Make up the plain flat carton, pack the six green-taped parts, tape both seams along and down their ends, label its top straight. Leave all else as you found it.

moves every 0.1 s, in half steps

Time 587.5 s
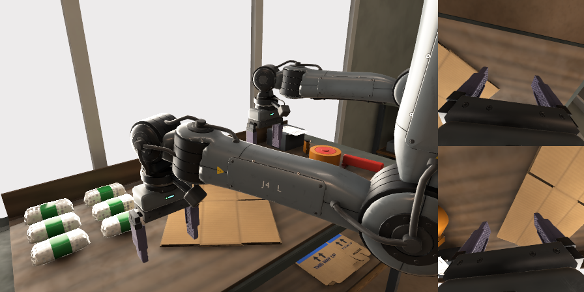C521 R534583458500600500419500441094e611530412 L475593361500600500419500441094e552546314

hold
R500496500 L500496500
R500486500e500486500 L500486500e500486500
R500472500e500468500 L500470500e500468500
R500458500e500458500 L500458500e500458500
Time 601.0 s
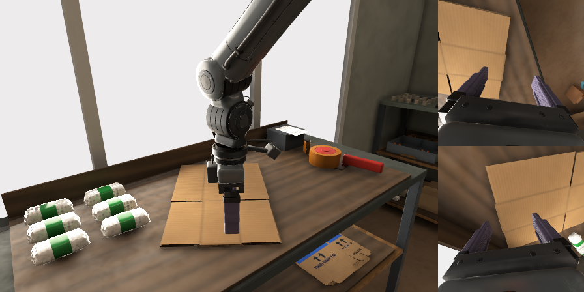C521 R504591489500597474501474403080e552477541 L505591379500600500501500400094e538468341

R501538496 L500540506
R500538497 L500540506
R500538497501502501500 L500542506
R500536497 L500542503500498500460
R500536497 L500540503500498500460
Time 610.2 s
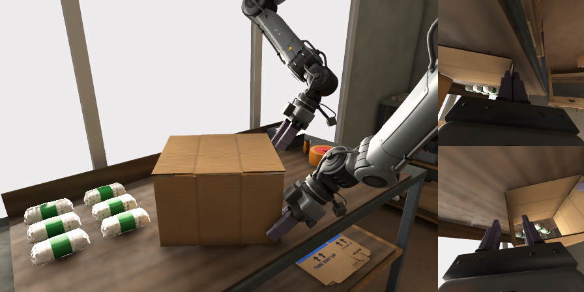C521 R541579450444582496502496400046e534478513 L527606385434575499501500400006e576498330

R477592506507502521500
R467578502504502513500
R460564503503502506500
R456558502
R459550499500500500460
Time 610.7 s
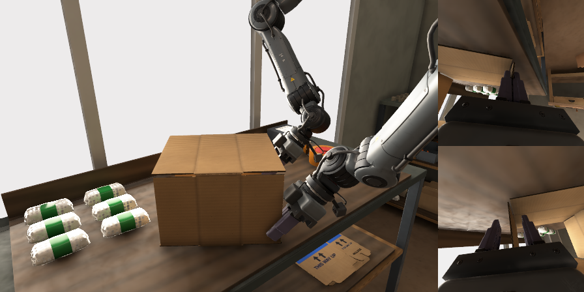C521 R531600451434575500500501400046e539489500 L527606385434575499501500400006e576498330

R467538499500498500460 L500500500501500499500
R480524500499498499460
R490512502499500499500
hold
R500500500500500500468
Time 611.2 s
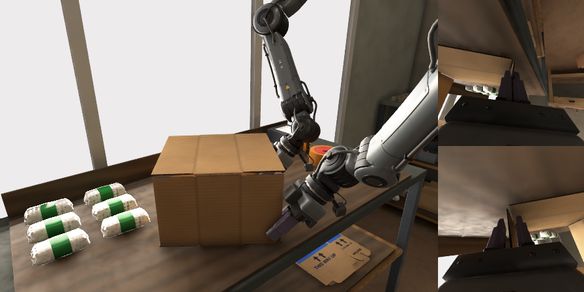C521 R526606451434575500501500400017e542491499 L527606385434575499501500400006e576498329

hold
hold
hold
hold
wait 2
R506484503500500497500e489486509 L506482506500500494500
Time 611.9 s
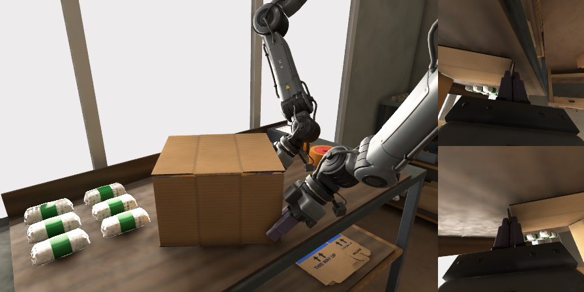C521 R526606451434575500501500400007e542491499 L527606385434575499501500400006e576498329

R514464505501500490500e479474530 L514464508500500489500
R518446510500500483500e481466560 L517446511501500482500
R524434510500500477500e494464584 L523436511501500476500
R524430510500500472500e512472596 L524430512503500472500
R524430510500500469500e535486599 L526430514502500469500
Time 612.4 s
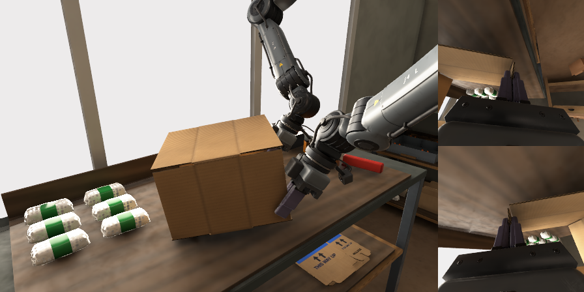C521 R532591453450586500501501400007e540483517 L533591387450587499502500400006e577490317

R521438510500500472500 L523436514501500473500
R516448510500498475500 L519446515503500477500
R513454510498496476500 L517454514503500477500
R510460510498498479500 L513460513503498480500
R507474507500498486500 L509472511501498487500
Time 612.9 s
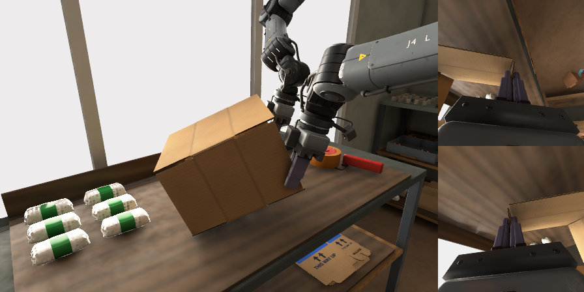C521 R536577456471596500502500400007e552485533 L538576391472596499503500400006e589495317

R506484503501498490500 L506484506503498491500
R504488501500498492500 L506488506501498493500
R501488501500498492500e491494497 L504488507501498493500e516524532
R501488504500500492500e486490497 L504486510501498493500e516524535
R503486503500500492500e489492497 L504486507501498493500e502518530
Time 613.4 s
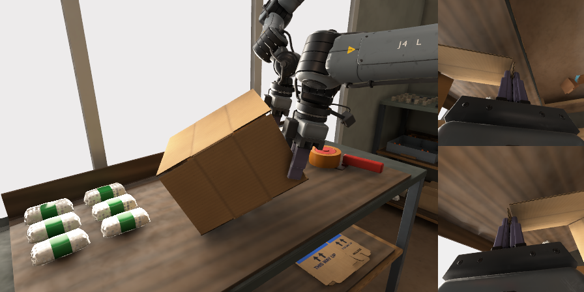C521 R537573458479598500503501400007e551484532 L540572392480598499504500400006e594502326

R503486503500498492500 L504488507501498493500e480506517
R501488504499498493500 L504488507501498493500e465498510
R501488504499498493500 L499482521504500496500e436480499
R501486504501498493500 L499478535507502496500e394448480
R501484499500498492500e483488495 L503482517503500494500e369416465
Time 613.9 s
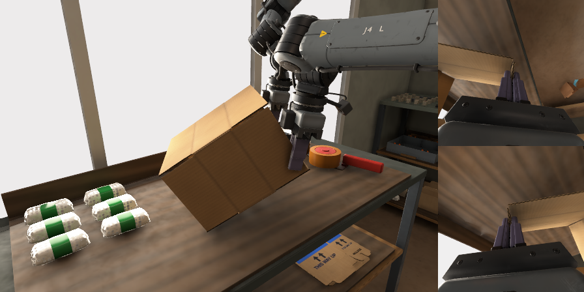C521 R538569460486599501504502400007e549483532 L540568396486599500505501400007e578498328

R501474499497496483500e472474497 L513480496501496484500e382410472
R503458508498492470500e458454500 L520462503504494470500e391410494
R500444520501492462500e449440498 L519446518504494462500e397410514
R495438523502492458500e446432495 L514440525505492458500e413416524
R495442523505492455500e446432486 L516444527507490453500e432430526
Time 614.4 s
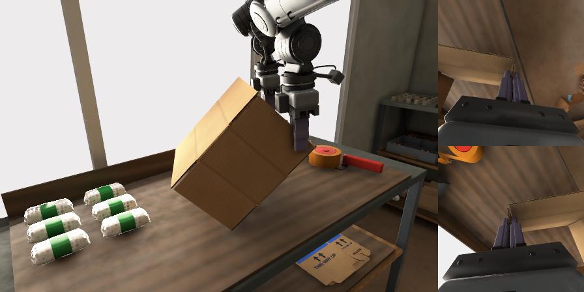C521 R538557463514599502510500401007e538470531 L544557398514599501510500401006e549474328

R490448521507492453500e443428472 L510448527505490452500e448444527
R486452520507492453500e443424461 L503452525507492453500e458452529
R480456520508492455500e444426445 L499456524508492455500e462456530
R478460517507492456500e445430430 L497462523509492456500e465460533
R476466513507492459500e452436414 L493466521509492459500e468462536
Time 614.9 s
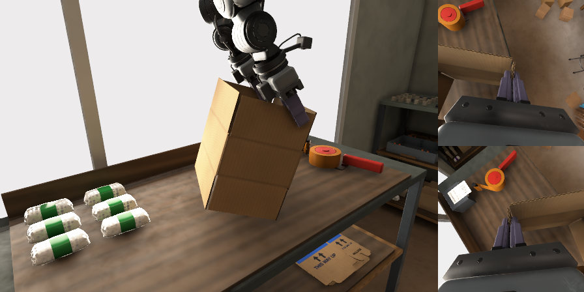C521 R534545469555583510518500402007e523451519 L546545404555583510518500402006e537461336

R478470512508492463500e459446401 L490470518509492462500e472466540
R479476510508492469500e471460401 L493476516508492469500e479474536
R483484509505494477500e482474415 L499484516507492476500e486484526
R496492510503494489500e491482452 L507492515504494487500e493492510
R504498510500494497500e497486486 L516496515501494496500e500498494
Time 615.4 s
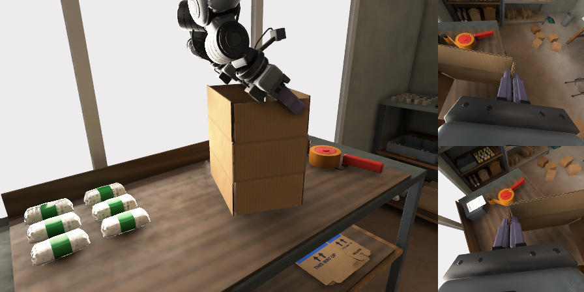C521 R529539472573566519525501403007e516441496 L545539408573566519525500403006e532455344

R507500510e499488501 L517498514500494500500e501498487
R506500508500498500500e500490503 L511500511e501498493
R504500504500498500500 L504500507e501498496
hold
L500500500
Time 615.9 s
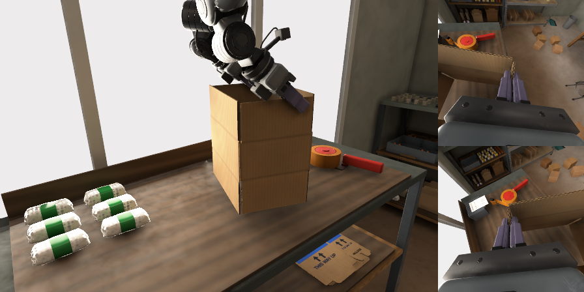C521 R530539474573566521527501404007e515439496 L548539411573565520527500404006e532454343

hold
R499500499 B501500498
B504500487
B508499470
B513498455
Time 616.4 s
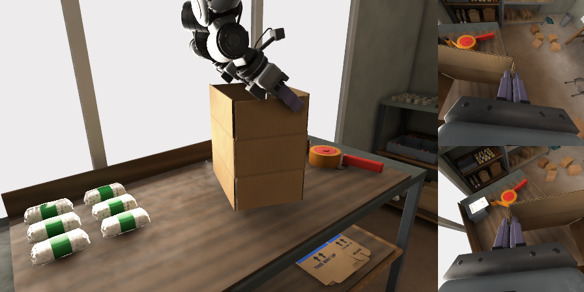C521 R531539479574566517521501402007e517439500 L545539415574565516521500402006e527454347

B515498449
B514498453
B510499465
B505500484
hold
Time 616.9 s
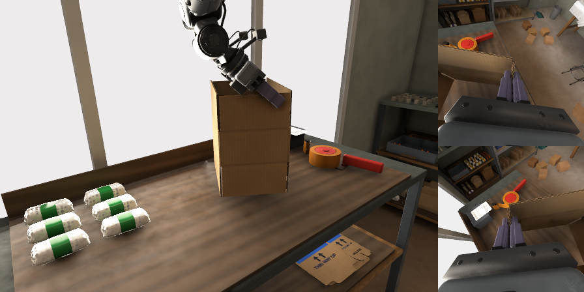C521 R532539490575566507509501400007e522439514 L538539424575566506508500400006e509454361

hold
hold
hold
hold
R500528500e496510482 L500526500500500500500e497500514
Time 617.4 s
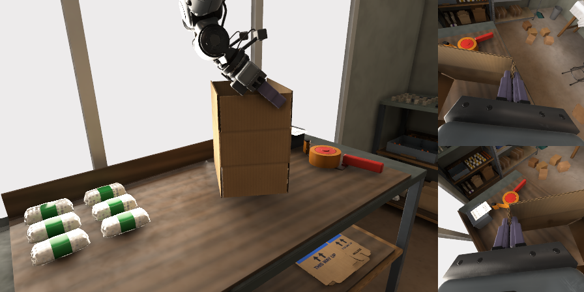C521 R532540489575566507509501400007e521439514 L538540424575566506509500400006e510454361

R500552500500500500537e497524469 L500552500500500500537e500508525
R501550499e500530475 L500550500e504516521
R500534500 L500536500e504514513
R499518501 L499518501
hold
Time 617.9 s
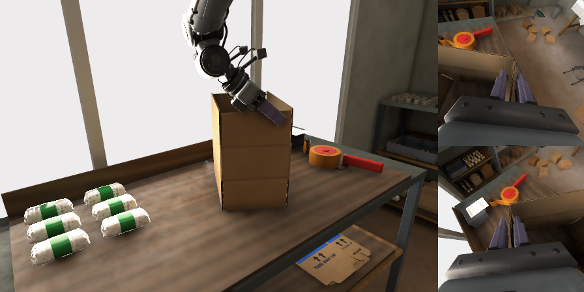C521 R532550489575566507509501400024e521445508 L538549424575565506508500400029e510457366

L499500499
R500498500 L499498499
R496480499 L497486500
R493458499 L494468500
R484438499499496501500 L490450499
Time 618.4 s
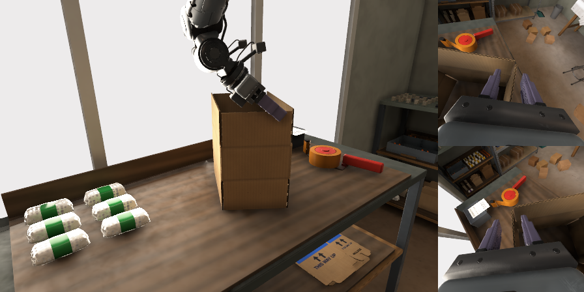C521 R531543489575566508510501400044e521441509 L537544424575566506509500400043e510455364

R477428500494490503500e493426499 L487440499501502501503
R463448503486472509500e491426477 L487450499504512504500
R451478505478452514497e494446466 L487466502510524507508e486456526
R445496505470442516500e497458469 L492482503516536510500e488456538
R439500505468438519500e498464484 L490490504519542513505e491462541
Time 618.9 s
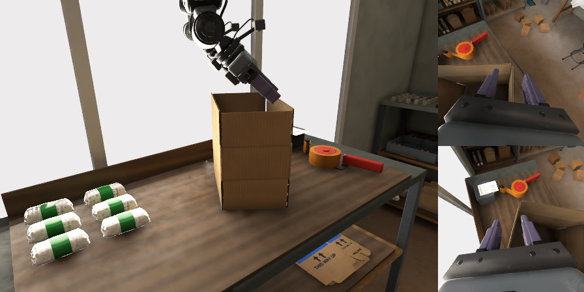C521 R518534490561576520547485413041e519425504 L534535424571570497487509401056e507444366

R438500504468436522500e503474508 L490496504519546515500e493466544
R438500501468436522500e505482524 L490498504520548517505e495466540
R439500499469436520500e507488535 L489500506521548515500e498468534
R441502495469436520500e510496544 L487500507521546515505e497472528
R440500489469438520500e512502551 L489500509520546517500e499466527
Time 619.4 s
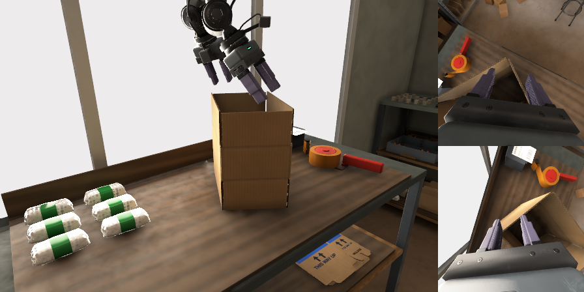C521 R501534489531593522591479463041e521421511 L531534426555582484443522420066e506436376

R442500482466436520497e515506556 L486500509520548517505e500466525
R446500475466436520500e518512559 L486500509520548517500
R450498471469436520500e518508554 L487500507520548517505
R453498462469436520500e515496537 L487500510521548515500
R454498452466436520500 L486500511521548515505
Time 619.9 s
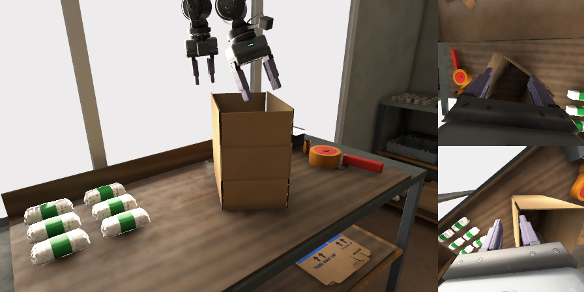C521 R487534481504600502596496527038e525422524 L527534428532593481411522460081e506427381

R458496445466438520500 L487500510520548517500
R464494440466438520500 L486498511520548517505
R468496432468436519500 L487500513521548515500
R469496428469436520500 L487500513521546515505e503476497
R471496427468436522500e500528503 L487498513520546517500e503472497
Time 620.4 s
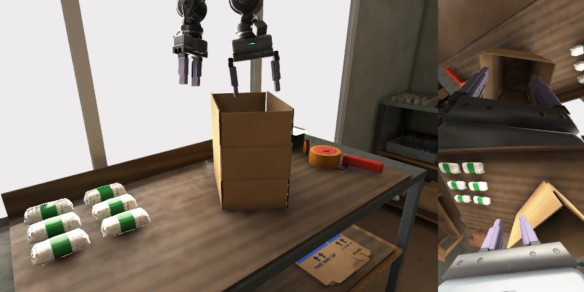C521 R477533463493595470562528574038e526424528 L523534432510599490401510508091e507420381

R474496430468438519500 L489496514519546515500
R480496444473450516500 L490498510516538513500
R484496459480464512500 L493498507511526508500
R494498480489482506500 L497500506507514504500
L499500501
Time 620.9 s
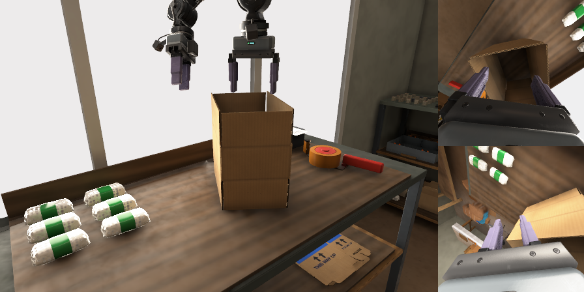C521 R473532451497587451530547583038e525429526 L521534434500600500406500534091e507417379

R500500500500500500500
hold
hold
B500503496
B500508488
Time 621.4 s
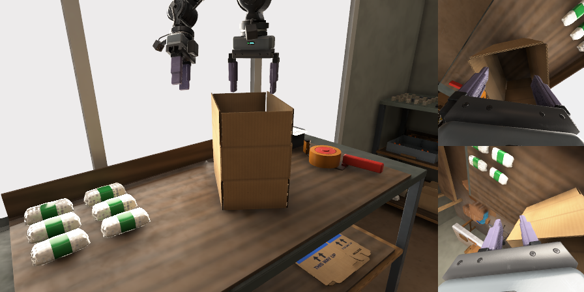C521 R473532452497587452531547583038e526429526 L521534434500600500406500535091e507417379

B500514479
B500519470
B500525462
B501530455
B501534448
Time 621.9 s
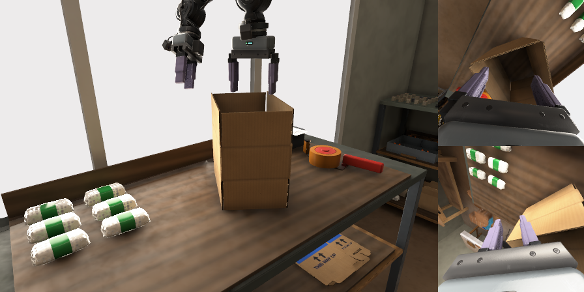C521 R476532457490587452542547578038e537429524 L521534433500600500412500548091e500417380

B501538441
B502542436
B502545431
B502547427
B502550424
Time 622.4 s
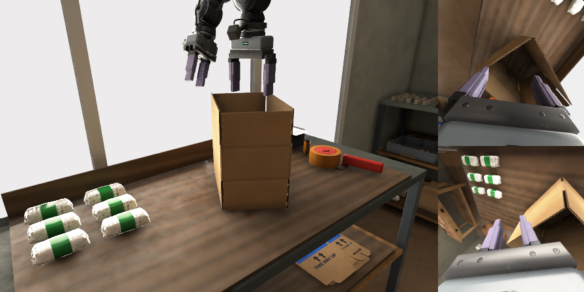C521 R482532467478587457561547564038e558429515 L520534431500600500427500569091e486417385

R500500500 B503551422
B503552420
B503552419
B503552420
B503551422
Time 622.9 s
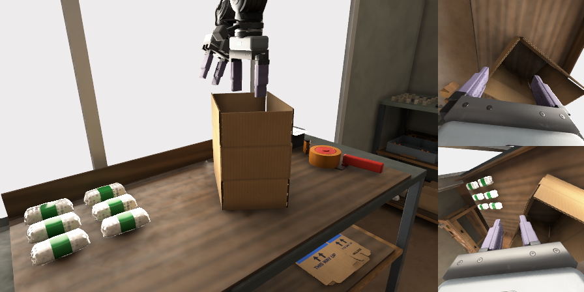C521 R493532475466587465577547542038e579429498 L517534430500600500452500588091e471417396

B503549425
B502547428
B502544432
B502541437
B501537443
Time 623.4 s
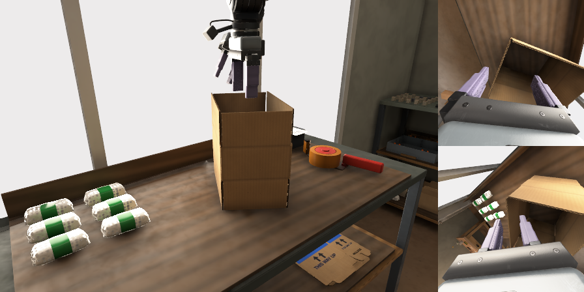C521 R503532479458587476586547521038e593429478 L515534429500600500476500597091e462417409

B501533450
B501528457
B501523465
B500517473
B500512481
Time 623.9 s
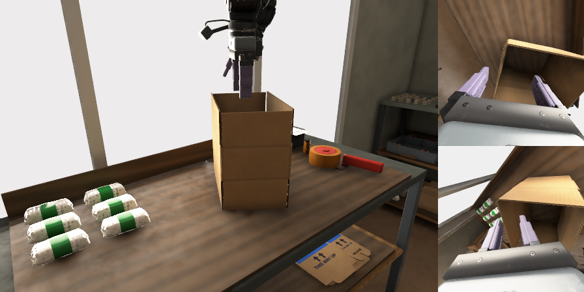C521 R509532480455587482588547508038e599429465 L514534429500600500490500600091e458417418

B500507489
hold
hold
hold
hold
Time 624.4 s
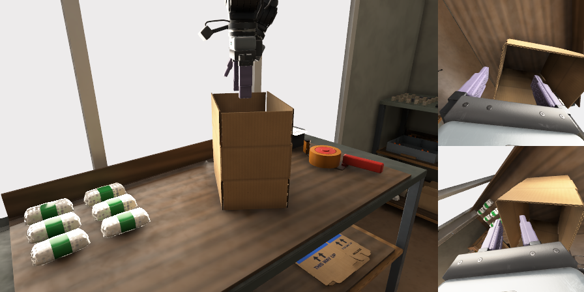C521 R510532480455587482588547507038e599429464 L514534429500600500492500600091e458417419

R489502514514472505500 L501508501
R478502529528442511500e463502500 L503516503500498500500
R473502533534432514500e460506498 L503520503
R476508530533436512500e462512496 L501520501500498500500
R480520523528446511500e469522495 L503518503
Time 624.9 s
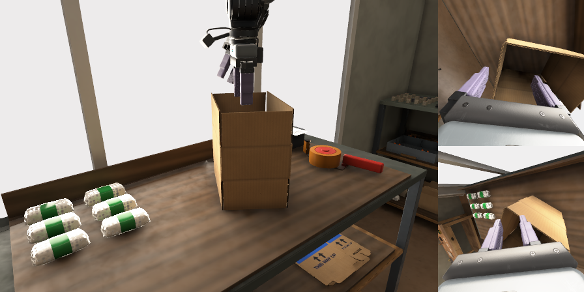C521 R504533488455588482565546561038e591430463 L514538430500600500490500600091e459420420

R485534513520458508500e473534493 L503520503500498500500
R493546504511478506500 L504534501
R499550499 L501546501e504544504
R501534493500500500500 L500532506e494540500
R500512486 L496512516e487524499
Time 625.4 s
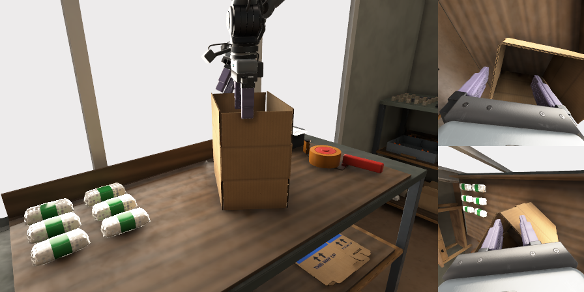C521 R502544487455587481554543572038e586439462 L515546431500600500489500599091e460428420

R501502476 L496502524
R505500466497498500500 L497500528
R507506459493496499500 L498502534
R505512455493496499500 L496504538
R505520455493496499500 L496508541
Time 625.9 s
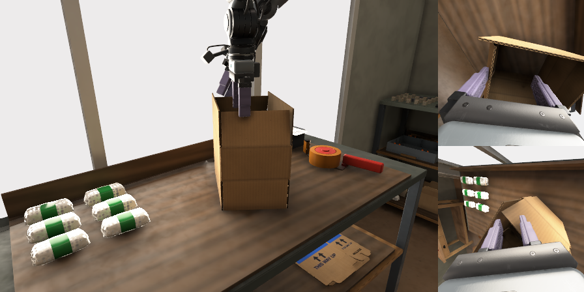C521 R503545478456587477552545572038e589439462 L514547439500600499490501599092e460430421

R505528455490498499500 L496514541
R507534462489502497500 L495518540
R504538470487506496500 L495522537
R503542489482514493500 L496528535
R501544507479522490500 L496532533
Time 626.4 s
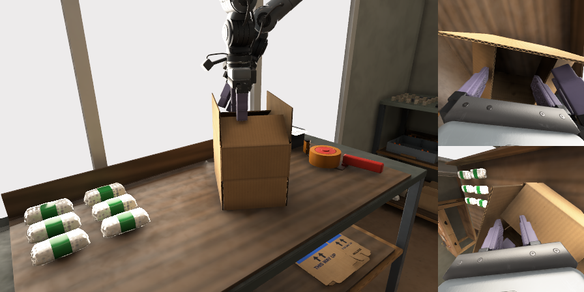C521 R504554471458585469559552562037e587446461 L513553449500600499490501599092e464435421

R500542517482524490500 L496536527
R502536521484520490500 L497538520
R502526518487518490500 L499540516e507542496
R502518513490516493500 L497538514
R502512510496508496500 L497534511
